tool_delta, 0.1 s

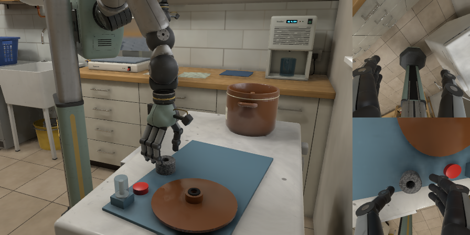R -33 349 722, 0 100 0, -63 0 -78, 75, tips 0 -46 145, 23 46 147, 0 46 147, -23 46 147. L -67 90 1563, 0 100 0, 44 0 -90, 126, tips 0 76 145, 23 -74 147, 0 -74 147, -23 -74 147. Base. Camera 1269, 0 32 95, 100 0 0

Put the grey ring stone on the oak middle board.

R501499520500500500493t500506500i500496500m500496500r500496500 L500500500500500500500 B500500500
